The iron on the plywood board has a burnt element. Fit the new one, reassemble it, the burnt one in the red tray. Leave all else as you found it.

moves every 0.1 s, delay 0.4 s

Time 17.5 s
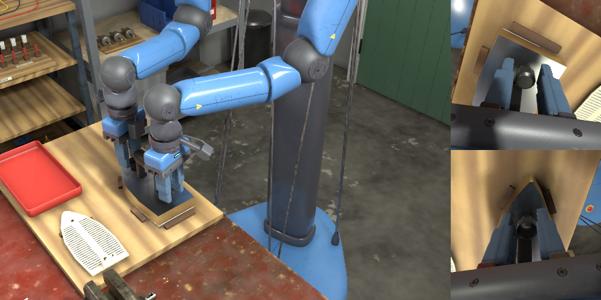C537 R443690503500600500565500576031e480632574 L469690472500600500436500424031e542626505

R502500500500523500500 L499500500500524500500
R500499500500503500500 L500499500500503500500
R499499500500483500500 L502500500500482500500
R497499500500466500500 L502500500500466500500
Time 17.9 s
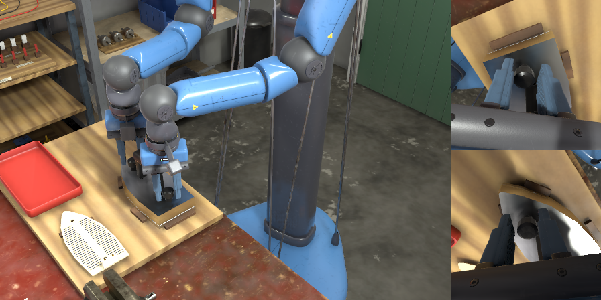C537 R445690504500600500600500507025e481632575 L468690472500600501400500492031e540625504

R497499499500454500500 L503500501499455500500
R497499498500448500500 L504500502499448500500
R497500497500445500500 L503500503500445500500
R498500497500445500500 L503500503500445500500
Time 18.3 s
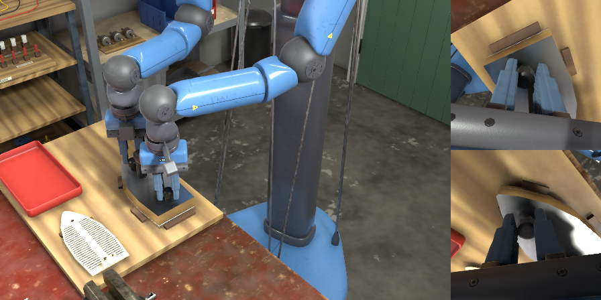C537 R445690504500600500599500513023e481632575 L468690472500600501401500486023e540625504

R498500497500449500500 L502500504500449500500
R499500497500457500510 L501500503500457500510
R500500499500477500508 L501500502500476500508
R500499500500498500500 L500500501500497500500
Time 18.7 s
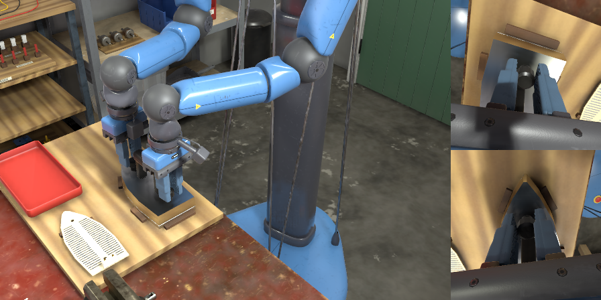C537 R443690503500600500560500580023e480632574 L469690472500600500440500420023e542626505

R501499502500518500500 L500500499500518500500
R501499503500533500500 L500499498500534501500
R502500503500545500500 L499499497500545501500
R503500503500553500500 L498500497500552500500
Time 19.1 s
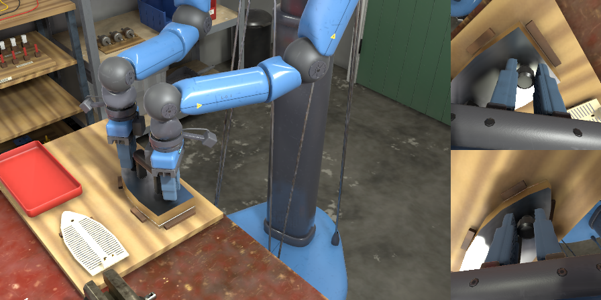C537 R443690502500600500515500599023e479632573 L470690473500600500485500401027e543626506

R503500503500555500500 L497500497500555500500
R503500502500554500500 L496499497500555500500
R503500501500551500500 L496499499500551500500
R503500501500543499483 L497500500500543500484
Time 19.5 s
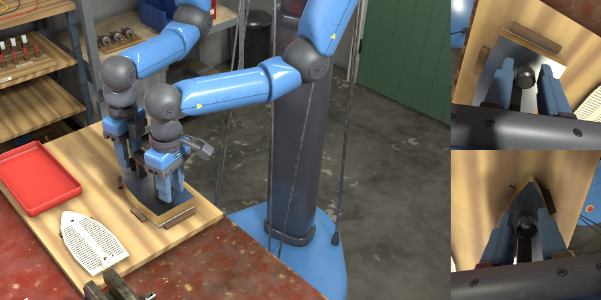C537 R443690503500600500565500576031e480632574 L469690473500600500435500424031e543626505

R502499501500523499500 L498500500500523500500
R501499500500502500500 L500499500499502500500
R499500500500482500500 L502500500499482500500
R498500499500467500500 L503500501500467500500
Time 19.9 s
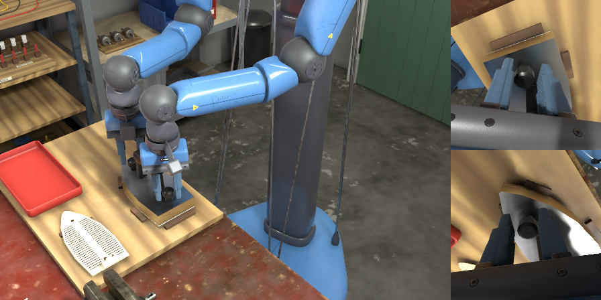C537 R445690504500600500600500507031e481632575 L468690472500600501400500493031e541625504

R497500499500455500500 L503500501500455500500
R497500498500447500500 L504500502500448500500
R497500497500444500500 L503500503500445501500
R498500497500445500500 L503500504500445501500
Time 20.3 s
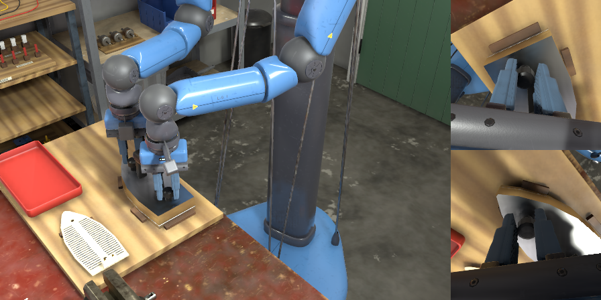C537 R444690504500600500599500514024e481632575 L468690472500600500401500486024e540625504

R499500497500449500500 L502500504500449500500
R500500497500457500500 L501500503500457500500
R500500498500474500500 L501500502500474500500
L500500501
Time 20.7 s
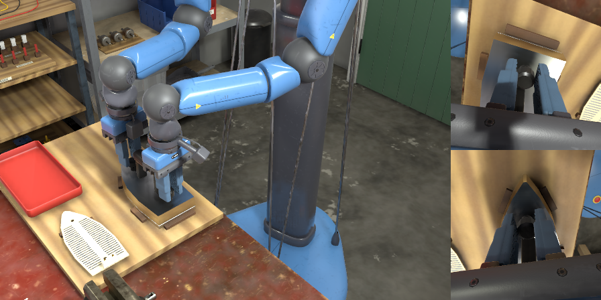C537 R443690503500600500560500580024e480632574 L469690472500600500440500420024e542626505

hold
L500500500500500500500
R501500501500500500510 L500500500500500500510
R501500501500502500508 L500500500500502500508
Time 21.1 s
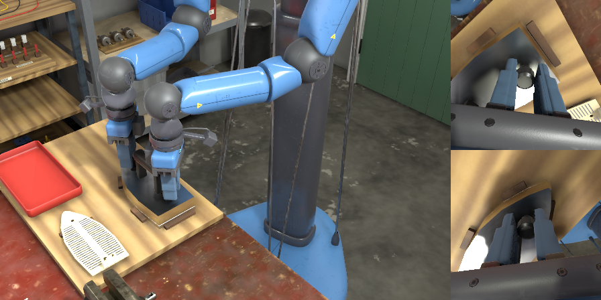C537 R442690502500600500513500599024e479632573 L470690473500600500487500401024e543627506

R501500501500506500500 L500500500500506500500
R502500502499519500500 L500500499500519500500
R501499502499534500500 L499500498500533500500
R501500503500546500500 L498500497500545500500
R502500503500552500500 L498500497500553500500
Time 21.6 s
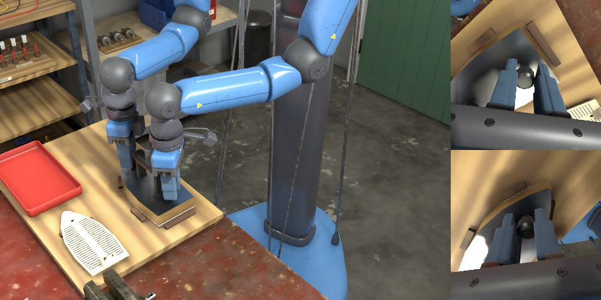C537 R442690502500600500515500599029e479632573 L470690473500600500485500401024e543626506

R503500503500554500500 L497499497500555500500
R504499502500555500500 L496499497500555500500
R504499501500551500500 L496500499500551500500
R503500501500543499483 L498500500500543500483
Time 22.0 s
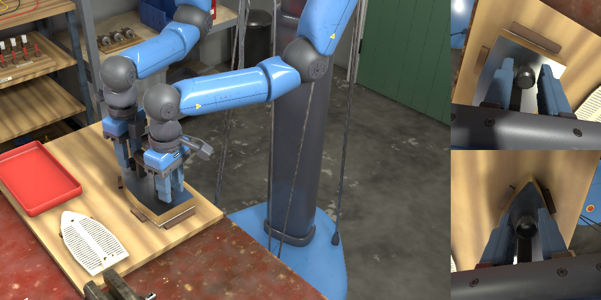C537 R443690503500600500565500576032e480632574 L469690473500600500435500424032e542626505

R502500501500524499500 L499499500500523500500
R500500500500502500500 L500499500500502500500
R499500500500482500500 L501500500500482500500
R498500499500466500500 L502500501500467500500
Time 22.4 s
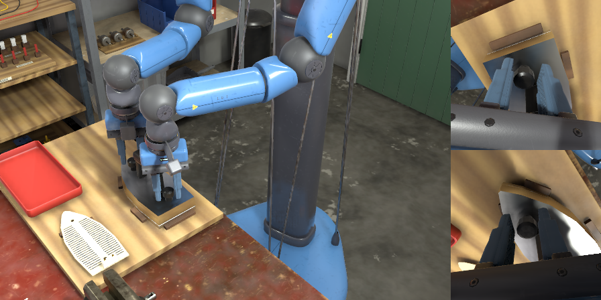C537 R445690504500600500600500508032e481632575 L468690472500600500400500493032e540625504

R497500499500455500500 L503500501500455500500
R497500498500447500500 L504500502500447501500
R497500497500444500500 L503500503500444501500
R498500497500445500500 L503500504500445500500
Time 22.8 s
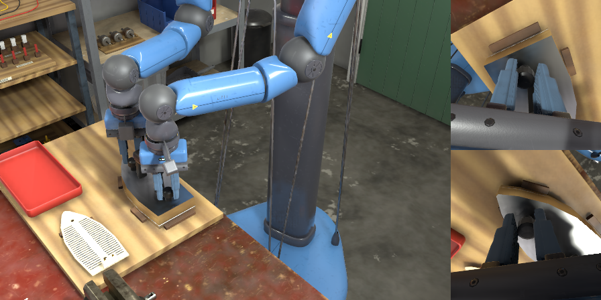C537 R444690504500600500599500513023e481632575 L468690472500600500401500486023e540625504

R499500497500449500500 L502500504500450500500
R500500497500457500510 L501500503500457500510
R500500499500476500509 L501500502500476500508
R501500500500497500500 L500500501500497500500
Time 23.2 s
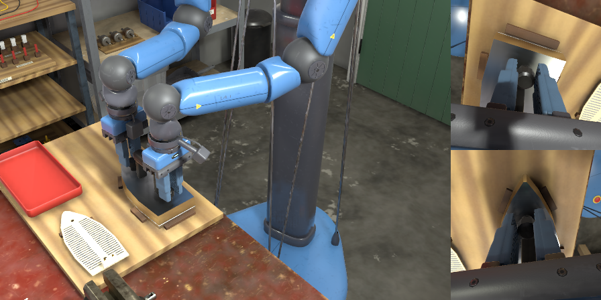C537 R443690503500600500560500580023e480632574 L469690472500600500440500420023e542626505

R501500502500518500500 L500500499500518500500
R501499503499534500500 L499500498500534500500
R502499503500546500500 L498500497500545500500
R502500503500553500500 L498500497500552500500
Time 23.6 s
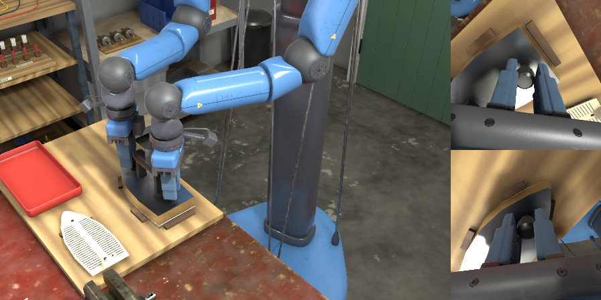C537 R442690502500600500515500599031e479632573 L470689473500600500485500401023e543627506

R503500503500555500500 L497499497500555500500
R504500502500554500500 L496499498500555500500
R504500501500550500500 L496500499500551500500
R503500501500543500483 L497500499500543500484
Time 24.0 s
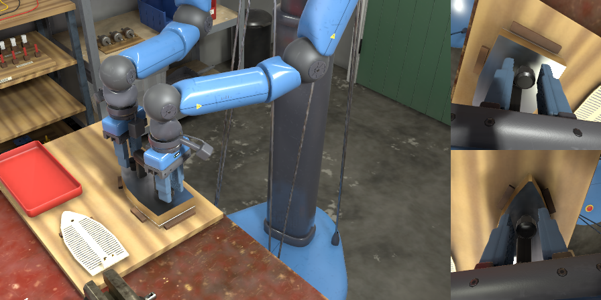C537 R443689503500600500565500576032e480632574 L469690473500600500435500424031e542626505

R502500500500524500500 L499499500500524500500
R500499500500503500500 L500500500500502500500
R499499500500482500500 L502500500500482500500
R498500500500466500500 L503500501500466500500
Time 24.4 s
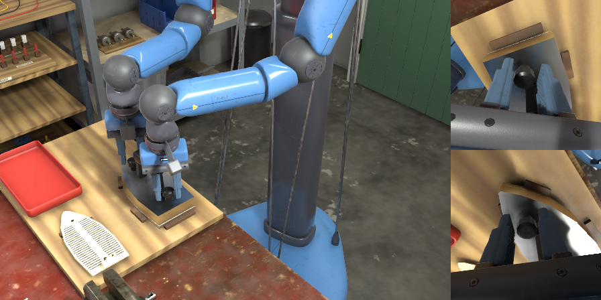C537 R445690504500600500600500508032e481632575 L468690472500600500400500493031e540625504

R497500499500455500500 L503500501500454500500
R497500498500447500500 L504500502499447500500
R497500498500444500500 L503500503499445500490
R498500497500445500500 L503500503500446500500
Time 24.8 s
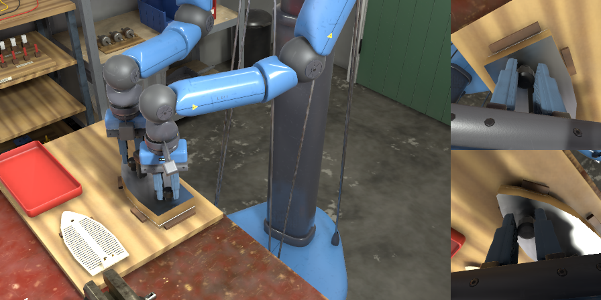C537 R445690504500600500599500514023e481632575 L468689472500600501401500487023e540625504

R498500497500450500500 L502500504500450501500
R499500497500458500510 L501500503500457500510
R500500499500476500508 L501500502500476500508
R500500500500497500500 L500500501500497500500
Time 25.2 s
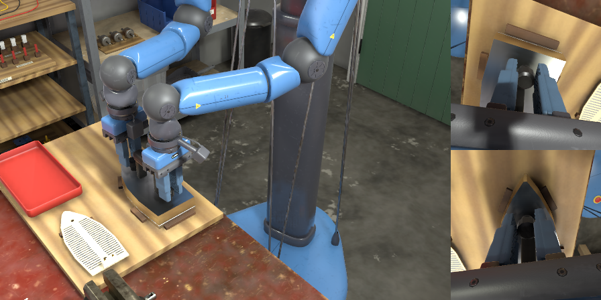C537 R443690503500600500560500580023e480632574 L469689472500600500440500420023e542626505

R501499501500518500500 L500500499500518500500
R501499502500534500500 L499500498500534500500
R502500504500545500500 L499500497500545500500
R502500504500552500500 L498500497500552500500
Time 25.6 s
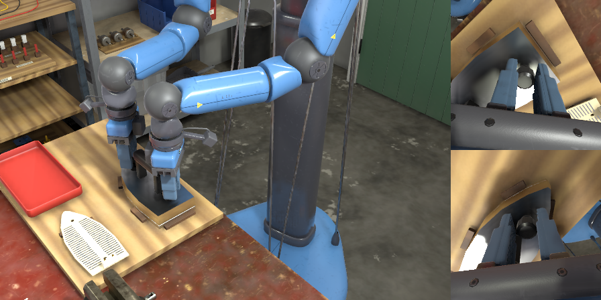C537 R443690502500600500515500599033e479632573 L470689473500600500485500401023e543627506

R503500503500555500500 L497499497500555500500
R504499502500555500500 L496499498500555500500
R504499501500551500500 L496500499500551500500
R503500500500543500483 L497500499500543500484
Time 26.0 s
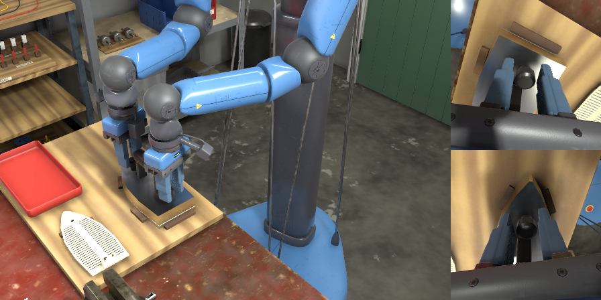C537 R443690503500600500565500576031e480632574 L469690472500600500435500424031e542626505

R502500500500524500500 L499499500500524500500
R500500501500503500500 L500499500500503500500
R499500500500482500500 L501500500500482500500
R498500500500466500500 L503500501500466500500
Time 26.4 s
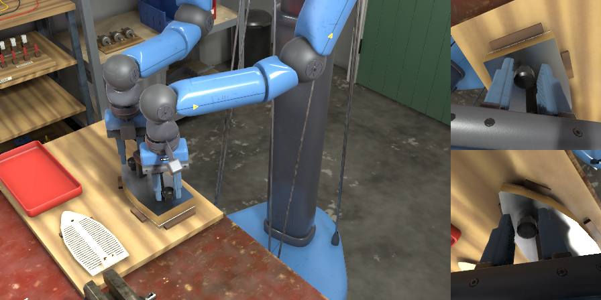C537 R445689504500600500600500508031e481632575 L468690472500600500400500492031e541626504

R497500499500455500500 L503500501500455500500
R497500498500447500500 L504500502500448500500
R497500498500445500500 L503500503500445500500
R498500497500445500500 L503500504500445500500
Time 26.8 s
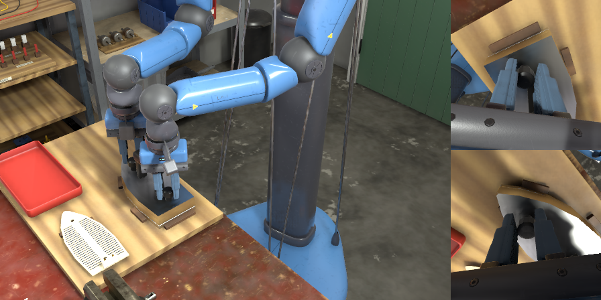C537 R445689504500600500599500513024e481632575 L468689472500600500401500486024e540625504

R498500497500449500500 L502500504500449500500
R499500497500457500500 L501500503500457500500
R500500498500474500500 L501500502500474500500
hold
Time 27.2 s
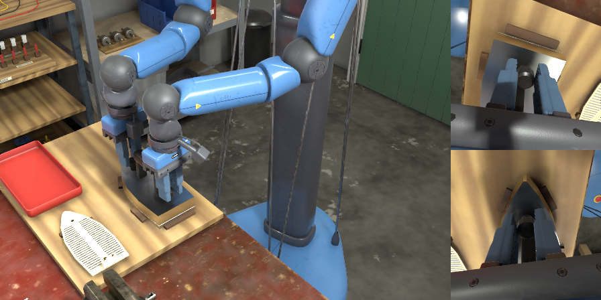C537 R443689503500600500560500580024e480632574 L469689472500600500440500420024e542626505

hold
hold
hold
R500500501500502500510 L500500500500502500510
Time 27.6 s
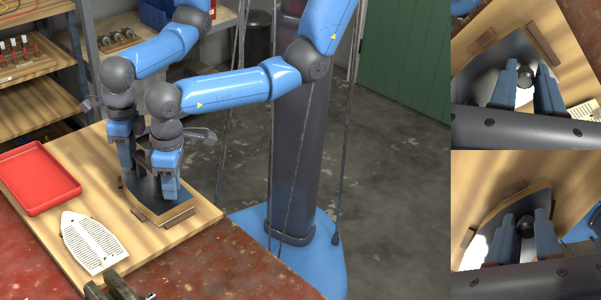C537 R443689502500600500512500599024e479632573 L470689473500600500487500401024e543626506

R500500501500506500508 L500500500500506500508
R501500502500519500500 L500500499500519500500
R501500503500534500500 L499500498500534500500
R502500503500545500500 L498500497500545500500
R502499503500552500500 L498500497500552500500
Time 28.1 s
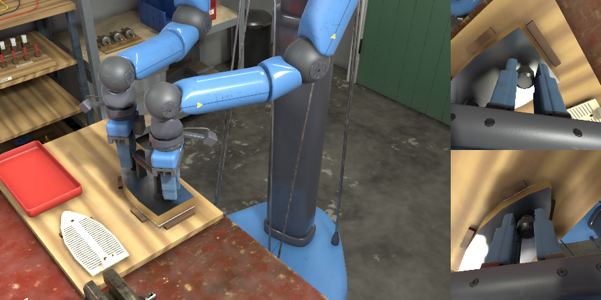C537 R443689502500600500515500599024e479632573 L470689473500600500485500401024e543627506

R503499503500555500500 L497499497500555500500
R504500502500555500500 L496499498500555500500
R504500501500551500500 L496499499500551500500
R503500500500543500483 L497500499500543500483
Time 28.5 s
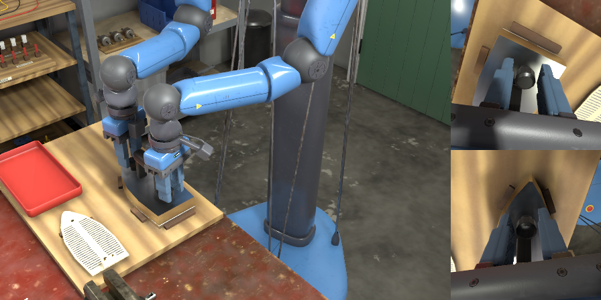C537 R443690503500600500565500576032e480632574 L469690472500600500435500424032e542626505

R502500500500524499500 L499500500500524500500
R500500500500503499500 L500500500500503500500
R498499500500482500500 L501500500500482500500
R498499500500466500500 L503500500500466500500
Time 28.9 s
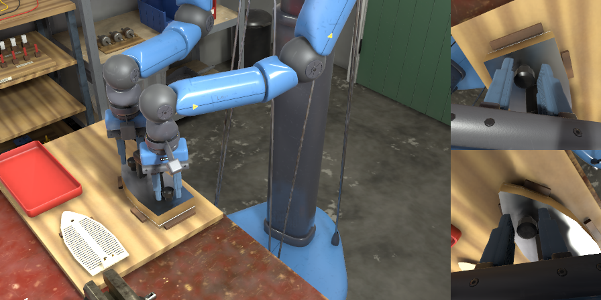C537 R445689504500600500600500507032e481632575 L468689472500600500400500493032e540625504

R497499499500455500500 L504499502500455500500
R497500499500448501500 L504499503500448500500
R497500498500445500500 L503500503500445500500
R497500497500444500500 L503500503500445500500
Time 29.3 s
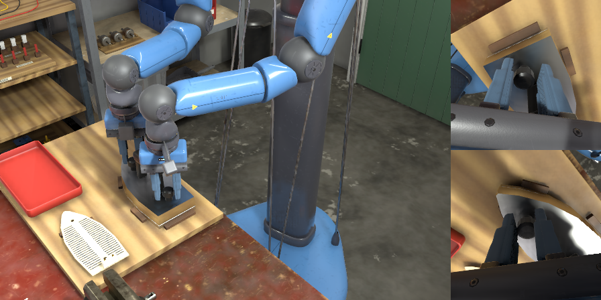C537 R445690504500600500599500514023e481632575 L468690471500600500401500486032e540625504

R498500497500449500500 L502500503500449500500
R499500497500457500510 L502500503500457500508
R500500499500476500508 L501500502500476500500
R500499500500497500500 L501500500500497500500
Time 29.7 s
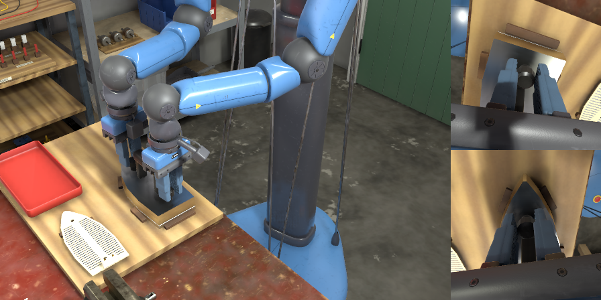C537 R443689503500600500560500580023e480632574 L469689473500600500440500420023e542626505

R501499502500518500500 L500500499500518500500
R501500503500534500500 L499499498500534500500
R502500503500546500500 L498499497500545500500
R502500503500553500500 L498500497500552500500
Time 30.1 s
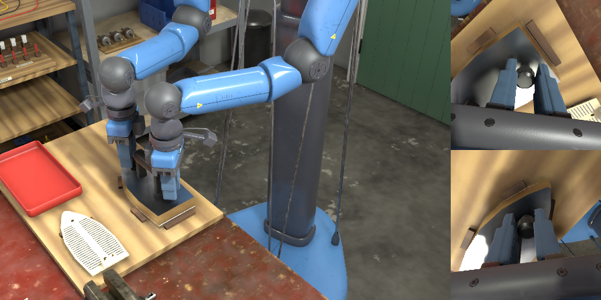C537 R443689502500600500515500599023e479632573 L470689473500600501485501401031e543627506

R503500503500555500500 L497500497500555500500
R504500502500555500500 L496500498500555500500
R504499501500550500500 L496499499500551500500
R503499501500543500484 L497499500500543500483
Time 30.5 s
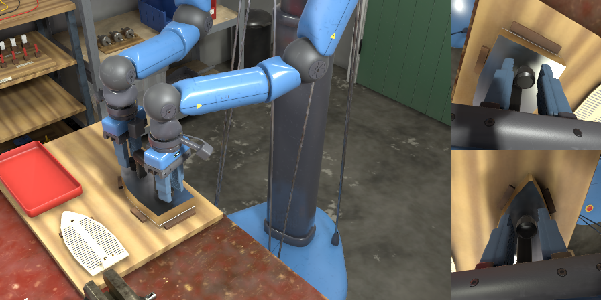C537 R443689503500600500565500576031e480632574 L469689472500600501436501424031e542626505

R502500500500524500500 L499500500500524500500
R500500500500502500500 L500500500500503501500
R499500500500482500500 L501500500500482501500
R498500500500467500500 L503500500500466500500
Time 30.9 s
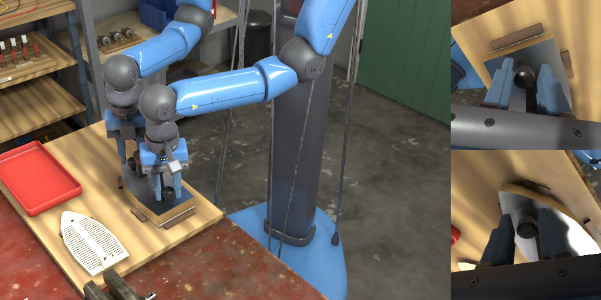C537 R445689504500600500600500508031e481632575 L468689472500600501400501492031e540625504

R497500499500455500500 L503500501500455500500
R497500498500447500500 L504500502500447500500
R497500498500444500500 L503500503500444500500
R498500497500445500490 L503500503500445500500
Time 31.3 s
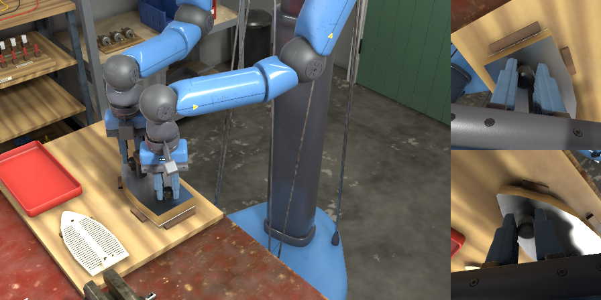C537 R445689504500600500599500513023e481632575 L468689472500600501401500487023e541625504

R498500497500449500500 L502500504500450500500
R499500497500457500510 L501500503500457500510
R500500499500476500508 L501500502500476500508
R500500500500497500500 L500500500500497500500
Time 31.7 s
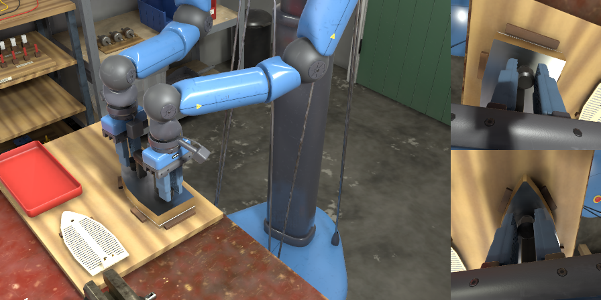C537 R443689503500600500560500580023e480632574 L469689472500600500440500420023e542626505

R501500502500518500500 L500500499500518500500
R501500503500534500500 L499500498500534500500
R502500503500545500500 L499499497500545500500
R503500504500553500500 L498499497500552500500
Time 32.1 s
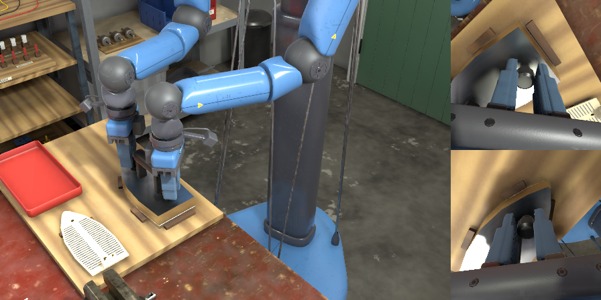C537 R443689502500600500515500599023e479632573 L470689473499600500485500401023e543627506

R503499503500555500500 L497500497500555500500
R504499502500555500500 L496500498499555500500
R504500501500551500500 L496499499499551500500
R503500500500543500484 L497499500500543500484
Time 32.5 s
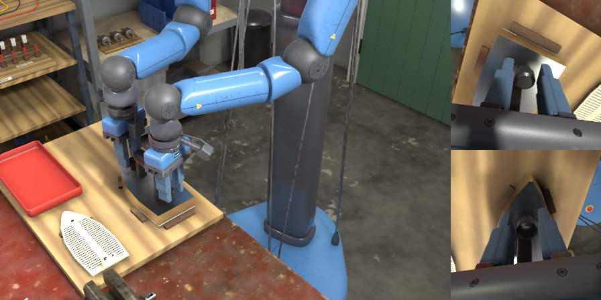C537 R443689503500600500565500576031e480632574 L469689472500600501435500424031e542626505

R502499500500523500500 L499500500500523500500
R500499500500502500500 L500500500500503500500
R499499500500482500500 L502500500500483500500
R498499500500467500500 L503499500500466500500
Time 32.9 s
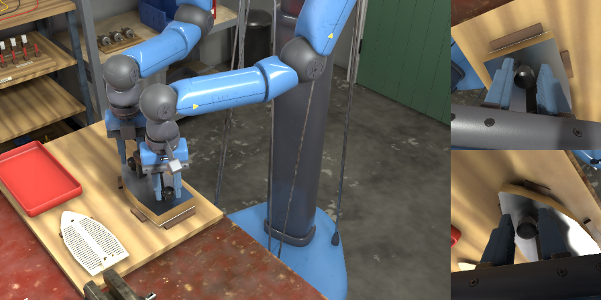C537 R445689504500600500600500507025e481632575 L468689472500600500400500493031e541626504

R497499499500455500500 L503499501500454500500
R497499498500448500500 L504500502500448500500
R497499497500445500500 L503500503500445500500
R498499497500445500500 L503500503500445500500
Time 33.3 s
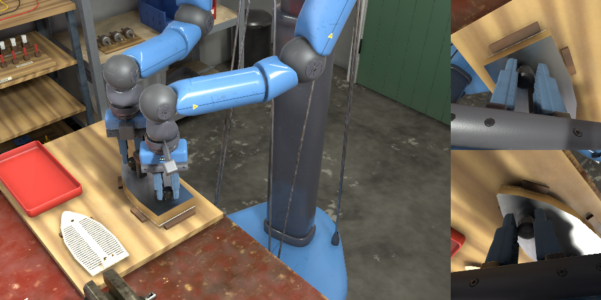C537 R445689504500600500599500514023e481632575 L468689472500600500401500487023e541625504

R498499497500449500500 L502500504500449500500
R499499497500457500500 L501500503500457500500
R500499498500474500500 L501500502500474500500
hold
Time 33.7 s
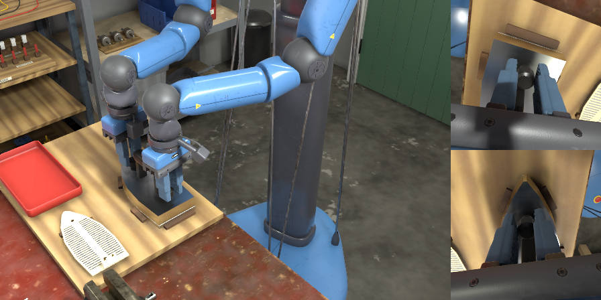C537 R443689503500600500560500580023e480632574 L469689472500600500440500420023e542626505

hold
R500499500500500500500
hold
R500499500500500500510 L500500500500500500510
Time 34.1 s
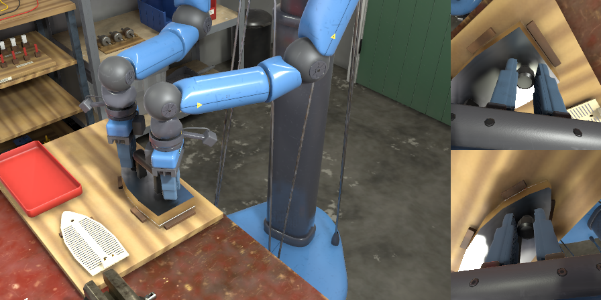C537 R443689502500600500513500599023e479632573 L470689474500600500488500401023e543626506

R500499501500502500508 L500500500500502500508
R500499501500506500500 L500499500500506500500
R501499502500519500500 L500499499500519500500
R502500503500534500500 L499500498500534500500
R502500503500545500500 L498500497500545500500
R502500503500552500500 L498499497500552500500
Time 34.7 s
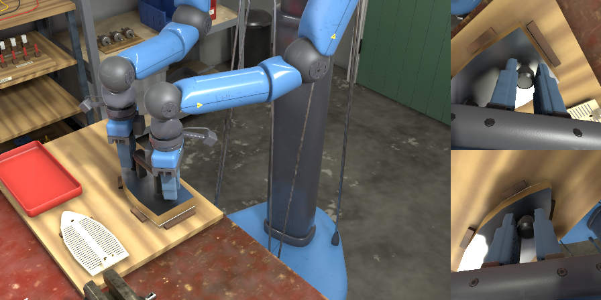C537 R443689502500600500514500599023e479632573 L470689473500600500487500401023e543627506

R503500503500555500500 L497499497500555500500
R504500502500555500500 L496500498500555500500
R504499501500551499500 L496500499500551500500
R503499501500542499484 L497500500500543500483
